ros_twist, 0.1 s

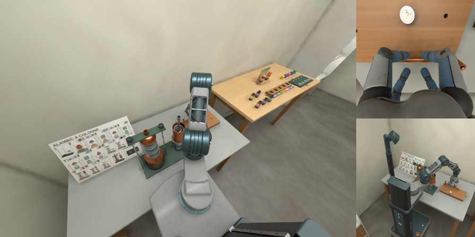R 544 -347 84, 0 0 -100, 72 70 0, 47, tips 0 -33 157, 32 0 157, 0 33 157, -33 0 157. Base. Camera 8 122 837, 57 -34 -75, -51 -86 0

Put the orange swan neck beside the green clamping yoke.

twist: {linear: {x: 0.003, y: 0.004, z: -0.011}, angular: {x: 0.00, y: 0.00, z: 0.00}}
gripper: {position: 0.038}
thumb: {thumb_x: 0.000, thumb_y: 0.030, thumb_z: -0.014}
index: {index_x: -0.082, index_y: 0.000, index_z: -0.024}
middle: {middle_x: 0.000, middle_y: -0.073, middle_z: -0.024}
ring: {ring_x: 0.063, ring_y: 0.000, ring_z: -0.024}
cmd_vel: {linear: {x: 0.000, y: 0.000}, angular: {z: 0.00}}
